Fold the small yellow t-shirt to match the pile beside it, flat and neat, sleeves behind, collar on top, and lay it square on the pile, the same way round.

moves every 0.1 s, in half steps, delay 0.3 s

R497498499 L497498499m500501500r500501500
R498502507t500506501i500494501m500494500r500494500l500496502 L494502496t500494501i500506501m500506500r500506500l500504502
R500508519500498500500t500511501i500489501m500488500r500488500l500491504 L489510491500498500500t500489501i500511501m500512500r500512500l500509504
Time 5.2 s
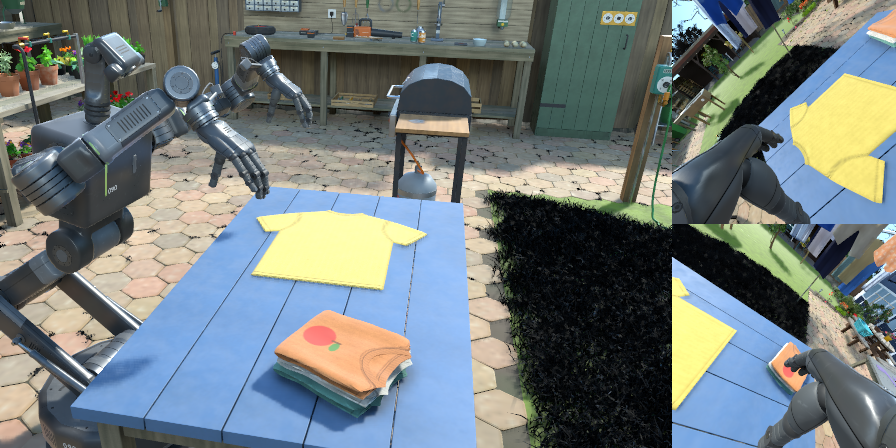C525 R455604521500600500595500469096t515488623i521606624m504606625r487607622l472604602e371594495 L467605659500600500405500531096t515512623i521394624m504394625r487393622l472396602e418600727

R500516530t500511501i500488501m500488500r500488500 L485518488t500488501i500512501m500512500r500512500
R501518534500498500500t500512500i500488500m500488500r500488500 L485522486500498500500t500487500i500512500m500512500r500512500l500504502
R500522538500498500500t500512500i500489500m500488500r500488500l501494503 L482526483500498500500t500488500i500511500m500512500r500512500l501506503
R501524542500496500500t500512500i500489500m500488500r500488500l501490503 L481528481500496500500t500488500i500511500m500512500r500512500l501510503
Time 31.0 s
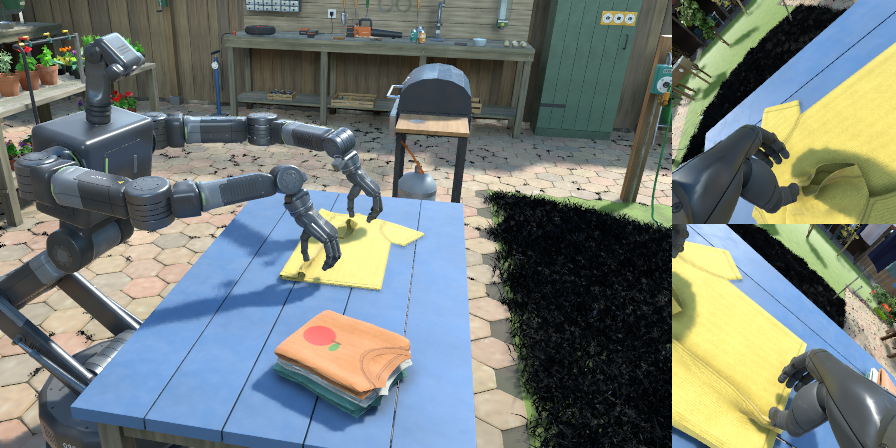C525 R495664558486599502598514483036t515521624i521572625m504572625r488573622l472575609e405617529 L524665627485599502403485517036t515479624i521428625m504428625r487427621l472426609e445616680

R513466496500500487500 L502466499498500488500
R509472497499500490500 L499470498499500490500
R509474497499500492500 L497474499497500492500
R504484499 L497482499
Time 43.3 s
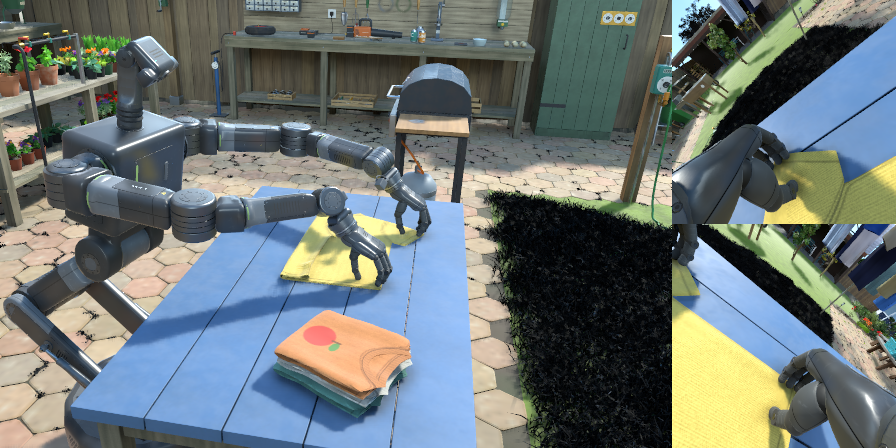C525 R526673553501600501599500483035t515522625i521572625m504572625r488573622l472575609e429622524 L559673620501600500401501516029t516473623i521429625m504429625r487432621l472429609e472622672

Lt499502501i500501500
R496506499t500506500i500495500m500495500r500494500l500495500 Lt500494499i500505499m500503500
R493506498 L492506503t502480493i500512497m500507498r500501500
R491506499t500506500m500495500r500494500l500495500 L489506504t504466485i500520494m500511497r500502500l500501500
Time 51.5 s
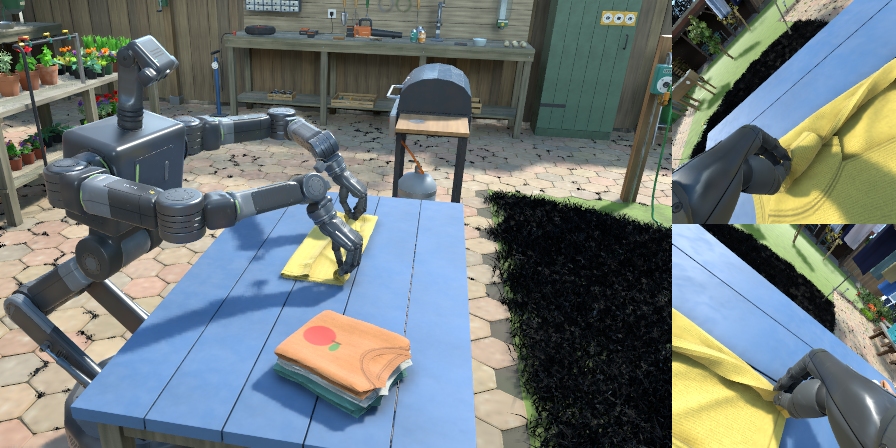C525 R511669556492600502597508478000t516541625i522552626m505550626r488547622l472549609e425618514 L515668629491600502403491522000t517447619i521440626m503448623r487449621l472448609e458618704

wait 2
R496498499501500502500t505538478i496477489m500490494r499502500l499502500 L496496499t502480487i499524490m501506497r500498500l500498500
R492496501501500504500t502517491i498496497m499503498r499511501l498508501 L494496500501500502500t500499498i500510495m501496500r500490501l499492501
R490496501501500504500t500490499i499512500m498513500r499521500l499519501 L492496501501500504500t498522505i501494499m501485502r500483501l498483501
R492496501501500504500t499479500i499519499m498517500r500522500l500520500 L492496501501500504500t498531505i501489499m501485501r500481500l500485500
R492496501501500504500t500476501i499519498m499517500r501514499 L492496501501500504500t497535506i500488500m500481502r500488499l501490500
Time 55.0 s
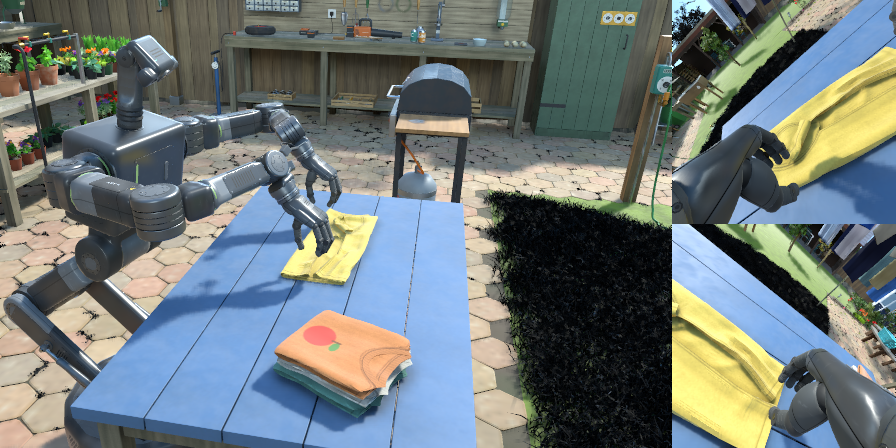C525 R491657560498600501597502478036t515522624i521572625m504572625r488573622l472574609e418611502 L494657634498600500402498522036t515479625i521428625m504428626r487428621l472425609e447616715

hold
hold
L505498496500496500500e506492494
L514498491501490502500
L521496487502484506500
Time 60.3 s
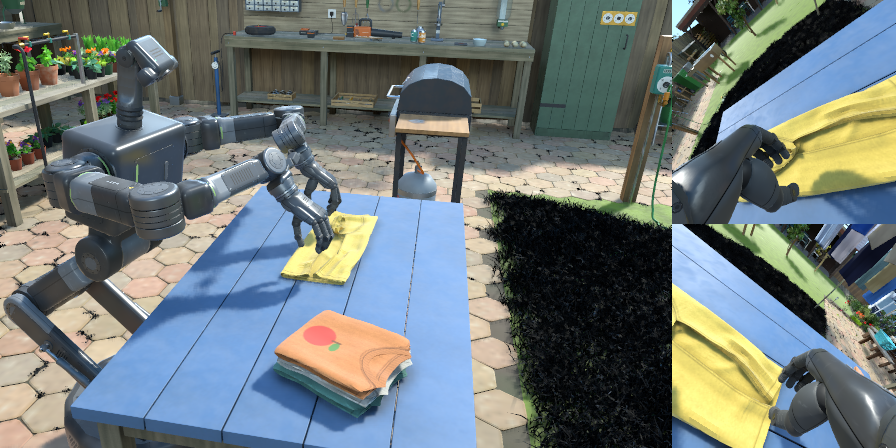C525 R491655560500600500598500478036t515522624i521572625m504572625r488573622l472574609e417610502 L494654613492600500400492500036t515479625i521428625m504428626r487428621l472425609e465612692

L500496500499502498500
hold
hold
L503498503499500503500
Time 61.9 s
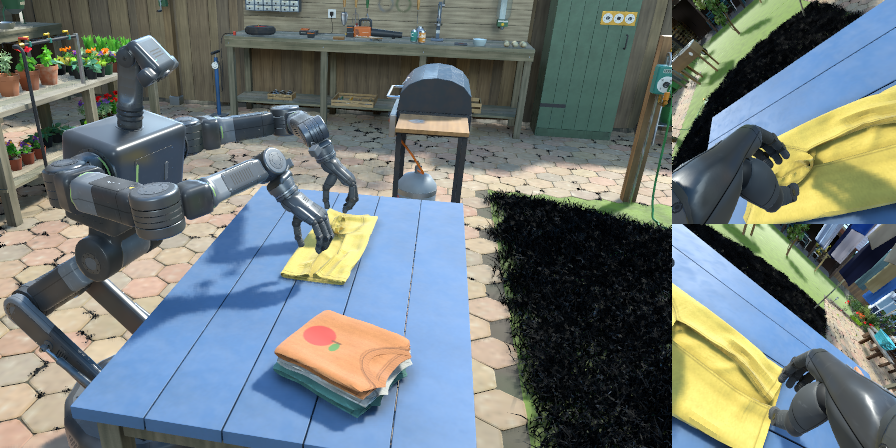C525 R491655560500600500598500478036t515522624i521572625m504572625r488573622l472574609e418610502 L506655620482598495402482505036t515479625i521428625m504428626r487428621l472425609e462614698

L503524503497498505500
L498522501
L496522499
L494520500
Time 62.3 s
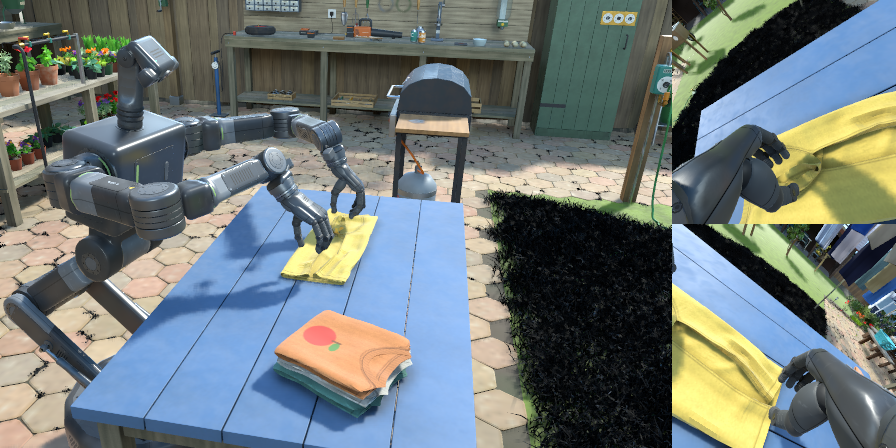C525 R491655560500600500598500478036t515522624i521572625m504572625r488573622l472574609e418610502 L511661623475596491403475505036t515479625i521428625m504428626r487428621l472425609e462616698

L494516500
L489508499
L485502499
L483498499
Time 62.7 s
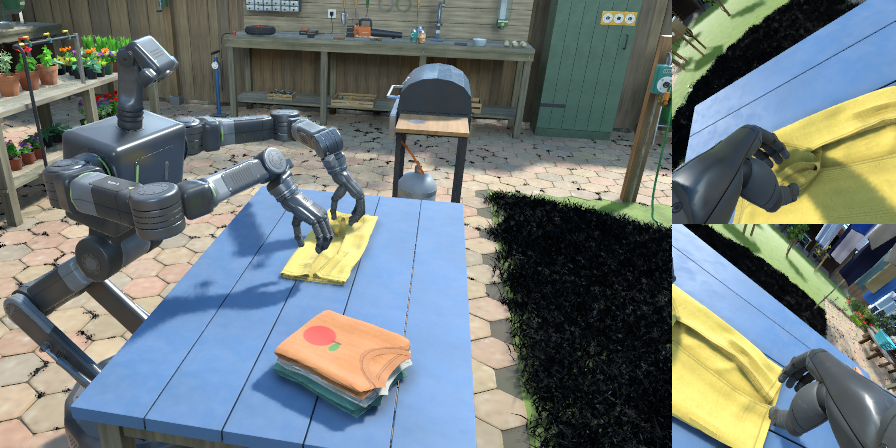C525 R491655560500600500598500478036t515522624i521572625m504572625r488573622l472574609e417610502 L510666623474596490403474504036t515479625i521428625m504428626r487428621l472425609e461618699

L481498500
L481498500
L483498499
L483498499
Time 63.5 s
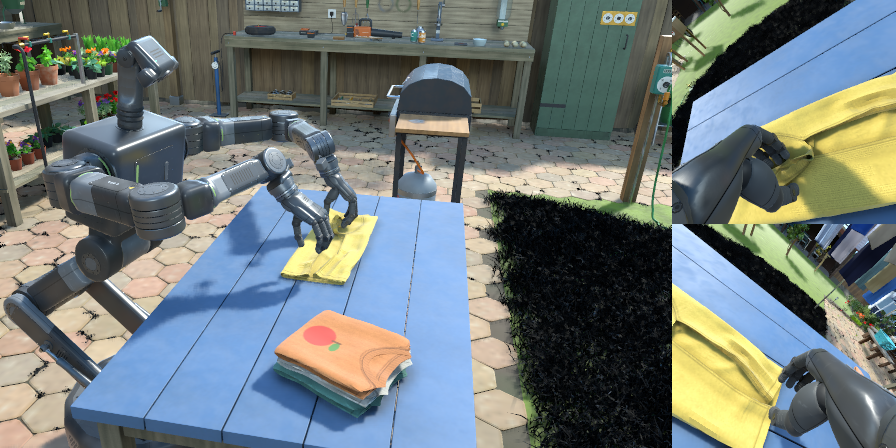C525 R491655560500600500597500478036t515522624i521572625m504572625r488573622l472574609e418610502 L505668623474596490403475504036t515479625i521428625m504428626r487428621l472425609e460619701

L481500500
L481498500
L481498500
L481498500
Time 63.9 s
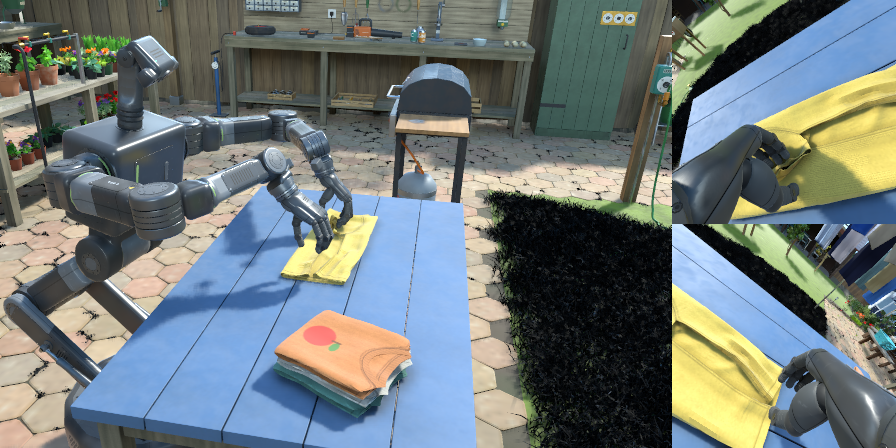C525 R491655560500600500597500478036t515522624i521572625m504572625r488573622l472574609e418610502 L501668623474596490403475504036t515479625i521428625m504428626r487428621l472425609e459619702

L481498500
L481498500
L481498500
L483498499e497492505
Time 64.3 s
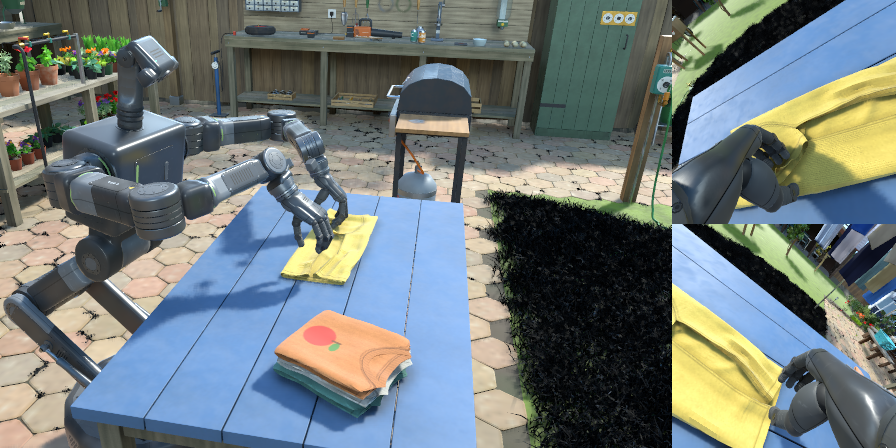C525 R491655560500600500598500478036t515522624i521572625m504572625r488573622l472574609e418610502 L498668623474596490403474504036t515479625i521428625m504428626r487428621l472425609e458619704

L483498499
L483496499
L481498500
L481498500
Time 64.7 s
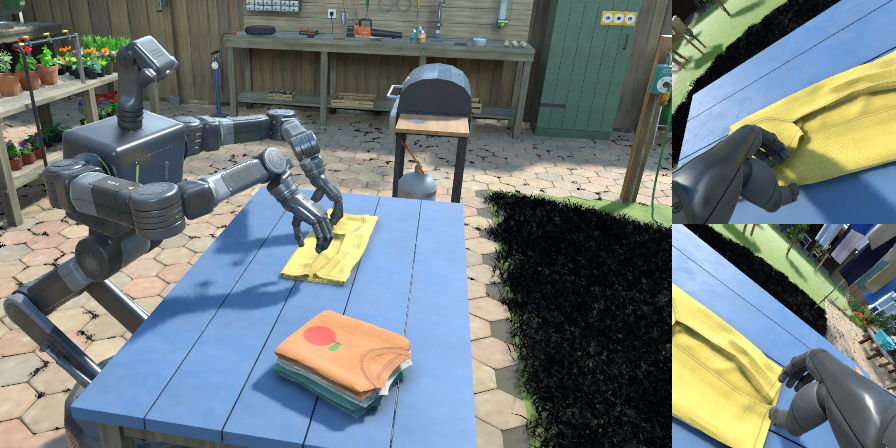C525 R491655560500600500597500478036t515522624i521572625m504572625r488573622l472574609e418610502 L494669623474596490403474504036t515479625i521428625m504428626r487428621l472425609e457619705

L483494499
L480482498
L478470499
L482462498501508496500
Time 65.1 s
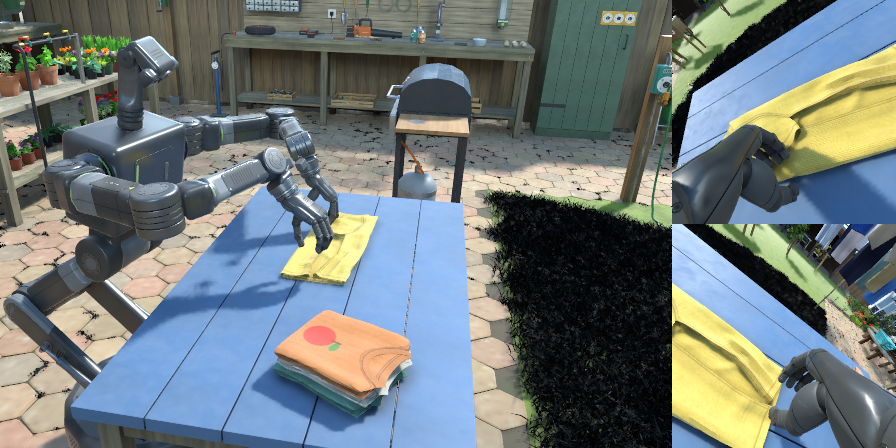C525 R491655560500600500598500478036t515522624i521572625m504572625r488573622l472574609e418610502 L491669624474596490403475504036t515479625i521428625m504428626r487428621l472425609e456618706

L490462497504516492500
L496462495505524490500
L498462494504526488500
L500464494504528486500
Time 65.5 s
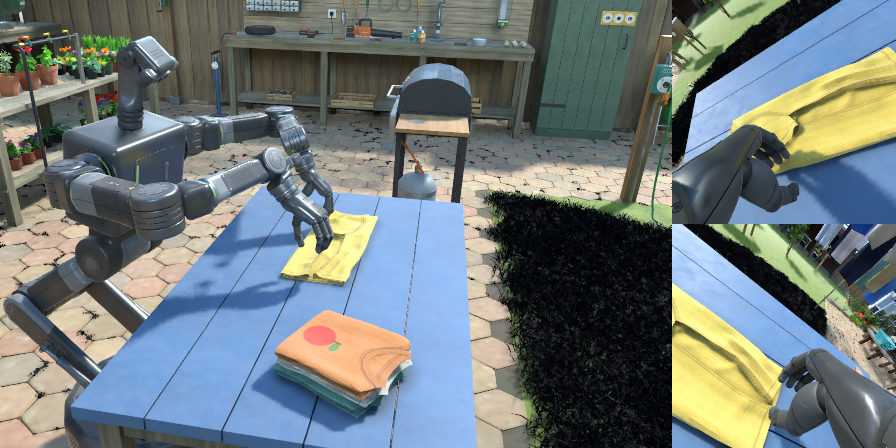C525 R491655560500600500598500478036t515522624i521572625m504572625r488573622l472574609e418610502 L487663623476597491403476508036t515479625i521428625m504428626r487428621l472425609e456616706

L504470494504528486500
L508476493504526488500
L510482492502522489500
L510490492503518490500
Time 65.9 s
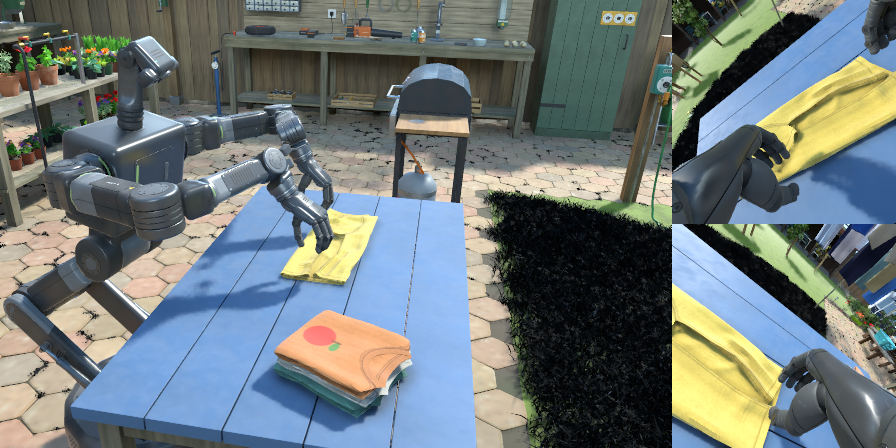C525 R491655560500600500597500478036t515522624i521572625m504572625r488573622l472574609e418610502 L488657623482598498404483523036t515479625i521428625m504428626r487428621l472425609e456615707

L509494495502514493500
L503496497501508496500
hold
L497498499
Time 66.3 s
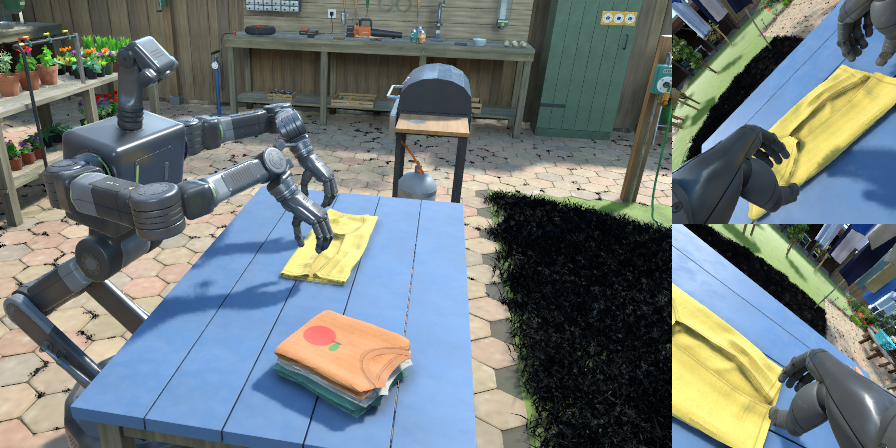C525 R491655560500600500597500478036t515522624i521572625m504572625r488573622l472574609e418610502 L491653622491600503409491540036t515479625i521428625m504428626r487428621l472425609e456614707

hold
hold
hold
R496498499502506499500 L503496497500506500500
R491498499501510497500 L510496492500510500500
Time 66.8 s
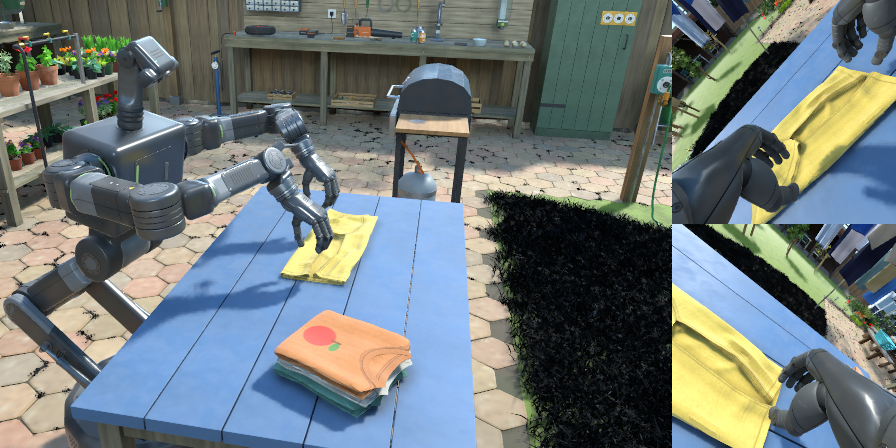C525 R491655560500600500598500478036t515522624i521572625m504572625r488573622l472574609e418610502 L491653621493600503409492542036t515479625i521428625m504428626r487428621l472425609e456614707

R489498499501514497500 L514496491500512500500
R487498498501518497500 L517494488499514498500
R485498499503520497500 L516494486497516499500
R485498499503520495500 L518494485498516501500e506494492
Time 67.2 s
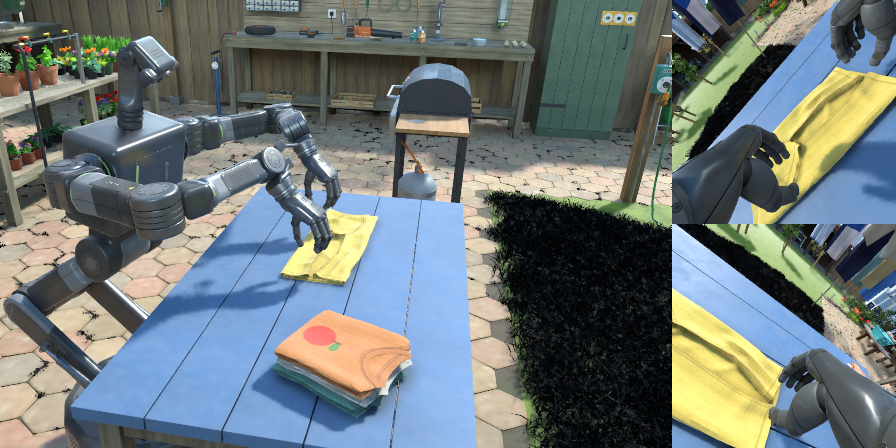C525 R490655560501600501596500473036t515522624i521572625m504572625r488573622l472574609e418610502 L493653621492600504412491546036t515479625i521428625m504428626r487428621l472425609e456614706

R485498499501522496500 L520494485498518501500
R482498502501524497500 L519494481497520499500
R481500500503526497500 L519498481499520498500
R481498500503528495500 L520496478499522498500
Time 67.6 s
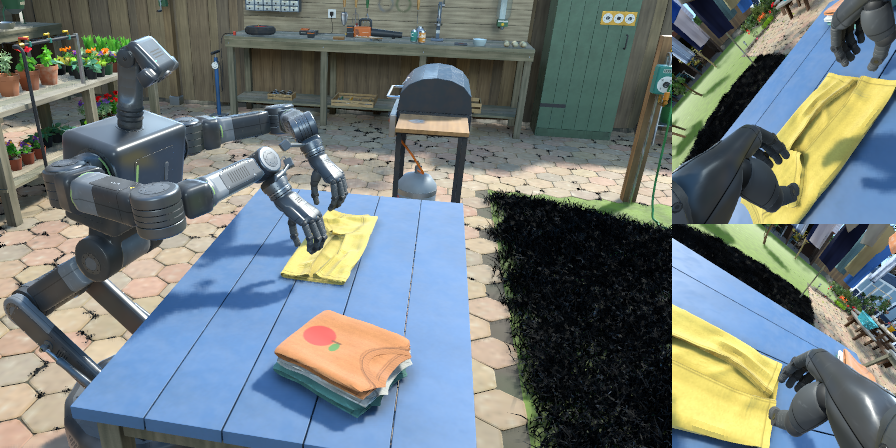C525 R488655560504600502591497459036t515522624i521572625m504572625r488573622l472574609e418610502 L497652618493600504417492556036t515479625i521428625m504428626r487428621l472425609e457614705

R481498500503530495500 L521496474497524499500
R481498500503530495500 L520496472498524501500
R479498501503530495500 L519496470498524501500
R478498499503530495500 L519496468497524499500
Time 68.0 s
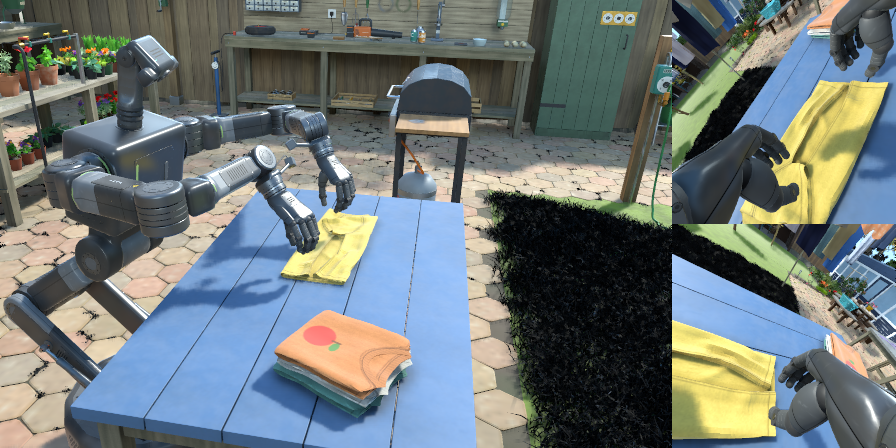C525 R484655560507600503581496442036t515522624i521572625m504572625r488573622l472574609e419610504 L502652614494600504427493568036t515479625i521428625m504428626r487428621l472425609e459614702

R478498499503530497500e506480513 L518496466497526499500
R479498501503528497500e508470518 L518496466497526499500
R480498503503528495500e506464517 L516498465497528499500
R479500501503528495500e506470519 L515498463497528499500
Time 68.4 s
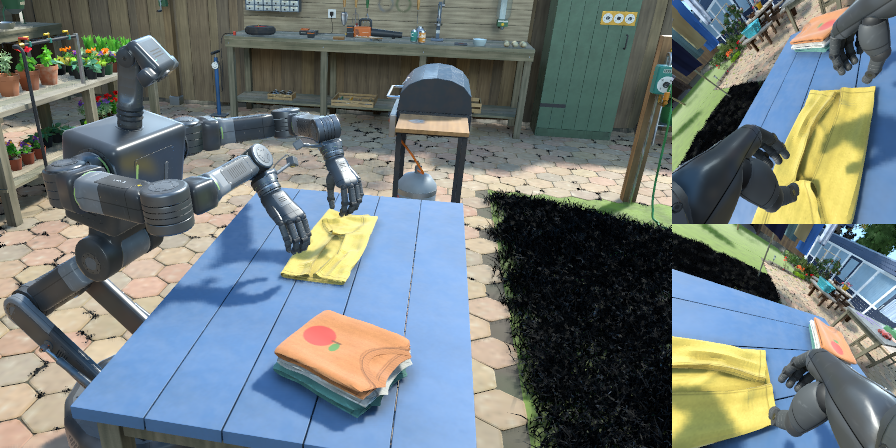C525 R480656560511599503566495425036t515522624i521572625m504572625r488573622l472574609e421610507 L507652608494600503441494580036t515479625i521428625m504428626r487428621l472425609e463615696

R481498500503528495500e504466518 L514496461497528499500
R483498499503526497500e505470520 L512498462498528501500
R485496499503524497500e505472520 L509498459498528501500
R484498501501522497500e505474520 L507498453496530501500
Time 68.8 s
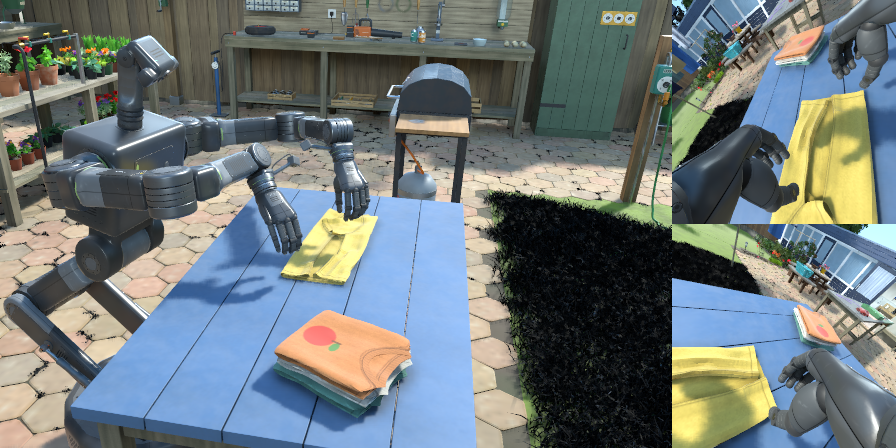C525 R477656560515599502549494413036t515522624i521572625m504572625r488573622l472574609e422604510 L511652600495600503458496591036t515479625i521428625m504428626r487428621l472425609e467616689

R485498501501520497500e505478520 L507498447496528501500
R487496498501518497500e500478513 L506498443496528501500
R487498500501516497500e503486514 L503502440498528501500
R489500499501512497500e502488512 L500502437498526501500
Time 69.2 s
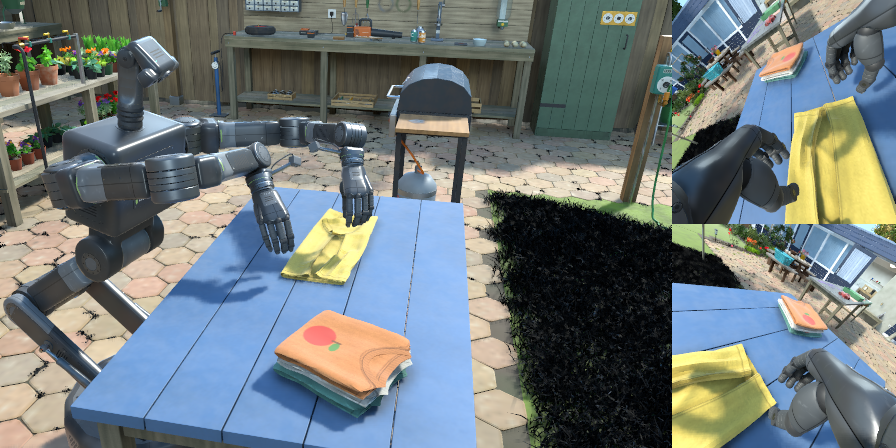C525 R474656560518598501534494406036t515522624i521572625m504572625r488573622l472574609e423598514 L514652591494600502479497598036t515479625i521428625m504428626r487428621l472425609e471618679

R496502499502508499500e502488512 L498504437496526501500
R501504502e500490506 L498502437496526501500
R503506503e503496509 L497504440498524501500
R504504501 L494502445498524501500
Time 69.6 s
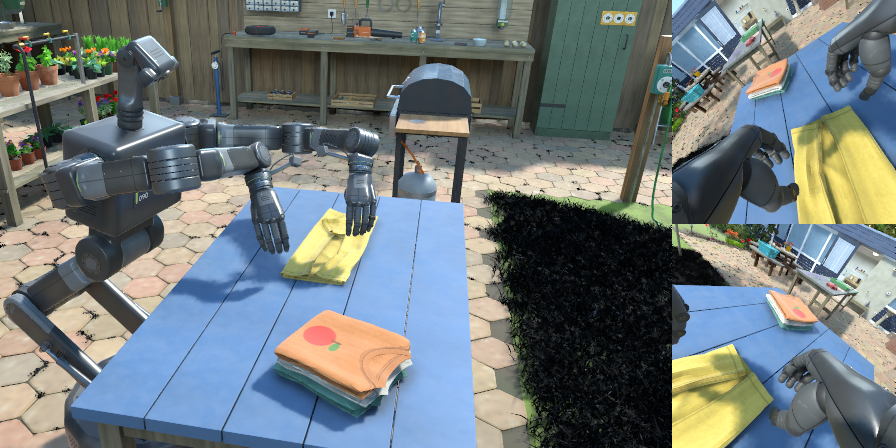C525 R472656560520598500523495403036t515522624i521572625m504572625r488573622l472574609e423594517 L515653578493600501499499600036t515479625i521428625m504428626r487428621l472425609e474618664

R504504501 L492504452498524501500
R504506501 L492502456498522501500
R504508501 L492504463498520501500
R504510501 L491506467498518501500
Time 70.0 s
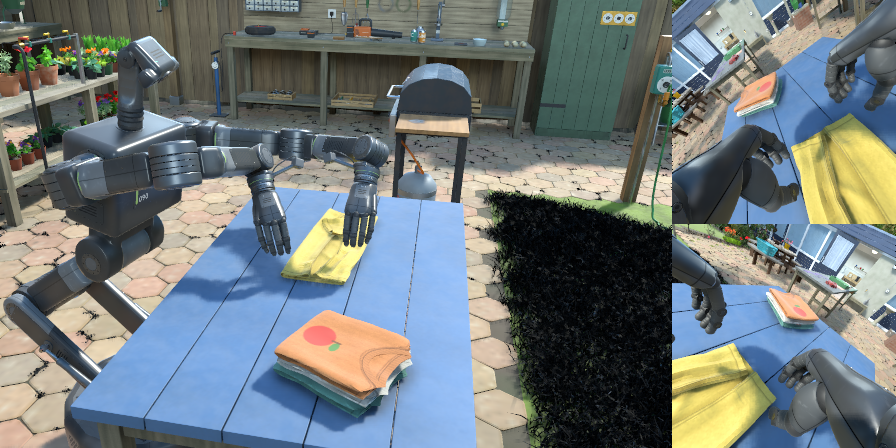C525 R474657561520598500523495403036t515522624i521572625m504572625r488573622l472574609e423592519 L515654565492600500519501598036t515479625i521428625m504428626r487428621l472425609e473618643

R507512502 L489510474498514501500
R509514501 L485516480
R509514501 L483524487500502500500
R510514503 L482530491
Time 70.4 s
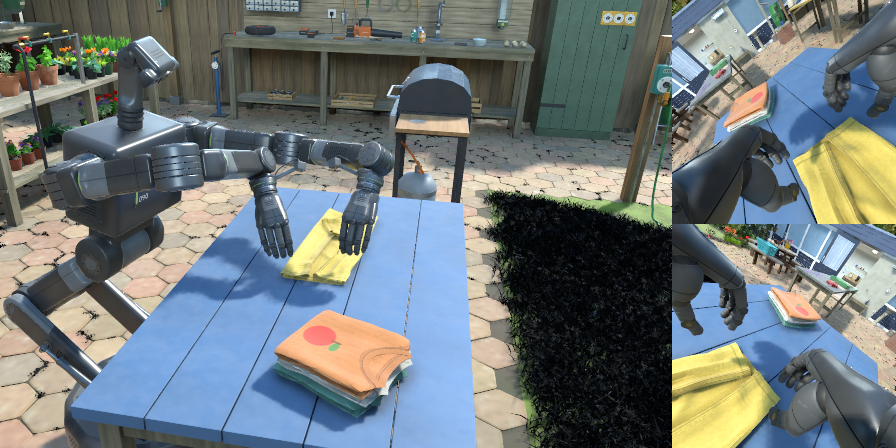C525 R475660561520598500523495403036t515522624i521572625m504572625r488573622l472574609e424594519 L513656559491600500531503595036t515479625i521428625m504428626r487428621l472425609e471617632

R507512502 L482530491
R506510500 L485528494
L490514497
L494504500
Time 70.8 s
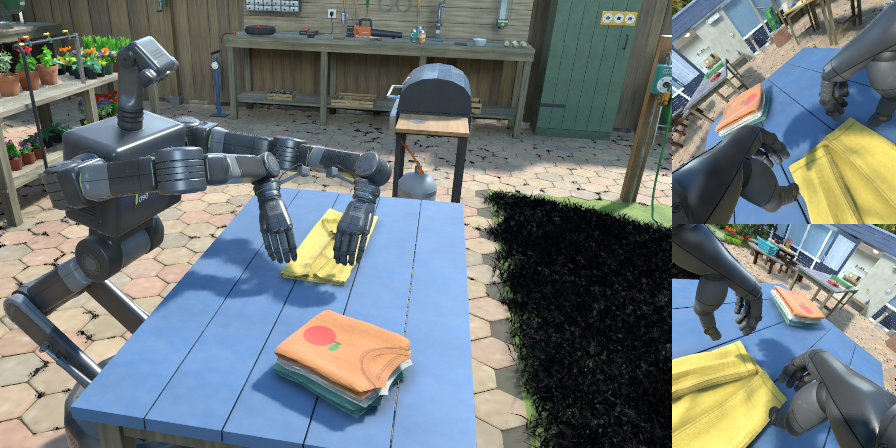C525 R477663561520598500523495403036t515522624i521572625m504572625r488573622l472574609e425596520 L511661555491600500533503594036t515479625i521428625m504428626r487428621l472425609e470620629

hold
hold
R498498501
hold
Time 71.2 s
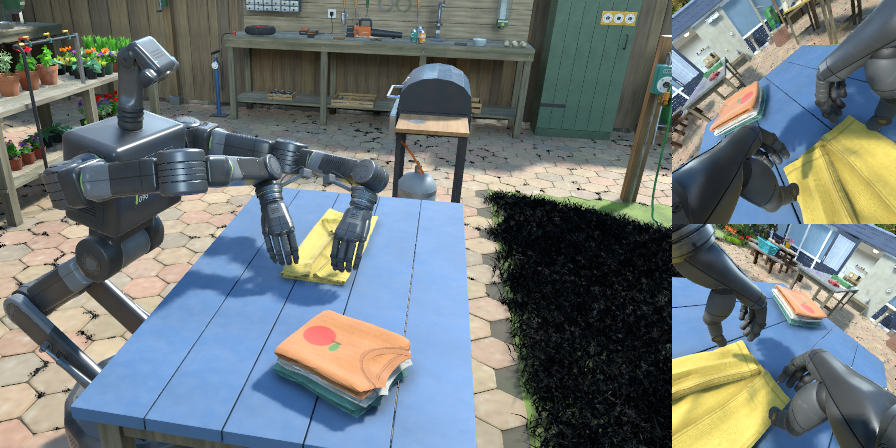C525 R478664561520598500523495403036t515522624i521572625m504572625r488573622l472574609e426597521 L509664555491600500533503594036t515479625i521428625m504428626r487428621l472425609e470623630

hold
R499498503
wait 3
R498506501 L496504501
R498514501 L496512501
R498520501 L499520503
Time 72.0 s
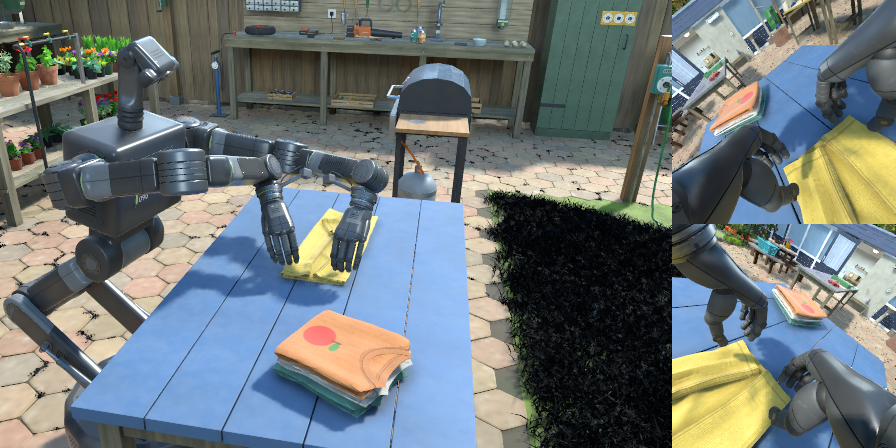C525 R478664562520598500523495403036t515522624i521572625m504572625r488573622l472574609e426597521 L509664555491600500533503594036t515479625i521428625m504428626r487428621l472425609e470623630

R499520503 L499520503e496504495
R499518503 L498520501498500501500e497504497
R499516503 L498514501
R498510501 L496510501
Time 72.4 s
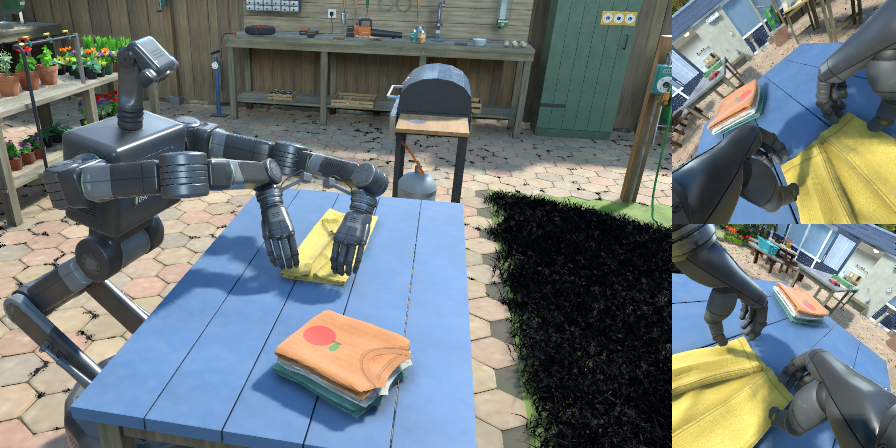C525 R478668562520598500523495403036t515522624i521572625m504572625r488573622l472574609e426598522 L509668555491600500533503594036t515479625i521428625m504428626r487428621l472425609e470624630

L496500501
hold
hold
hold
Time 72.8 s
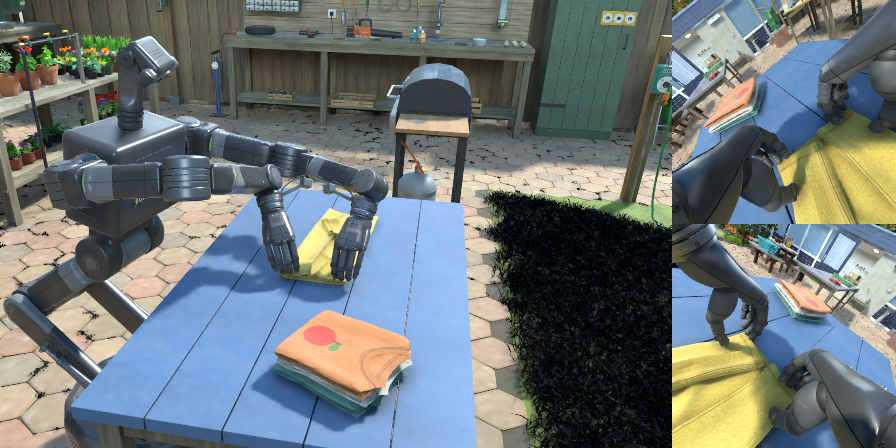C525 R479671562520598500523495403036t515522624i521572625m504572625r488573622l472574609e427601522 L509671555490600499533504594036t515479625i521428625m504428626r487428621l472425609e470625630

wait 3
R498500501 L496500501
R498502501 L496502501
R498504501498498501500 L496504501
R500504500 L498504501
R500504500 L496504501
